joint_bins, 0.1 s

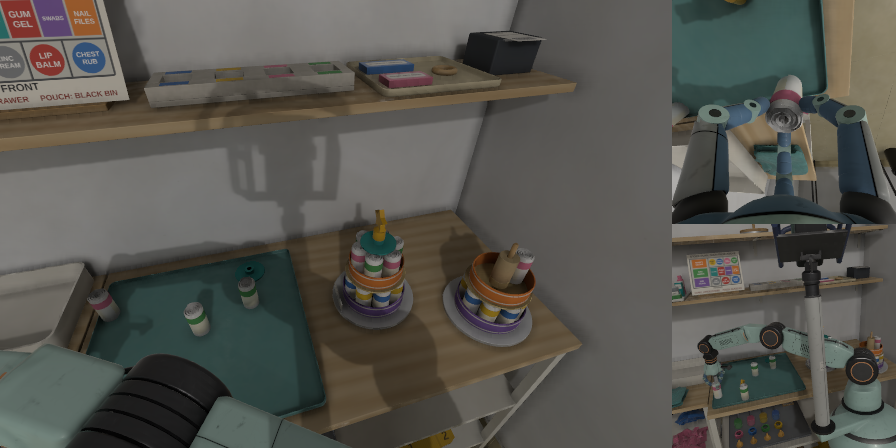R joints -55 63 39 -13 68 -70, 430 573 117, 16 2 -99, -61 79 -8, 39, tips 0 -27 146, 24 14 146, -24 14 145. Torso joints 287. Base. Camera 52 178 729, 72 -29 -63, -37 -93 0

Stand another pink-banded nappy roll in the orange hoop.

128 121 132 128 130 127 44 128 128 129 128 128 128 128 128 128 128 128 128 128
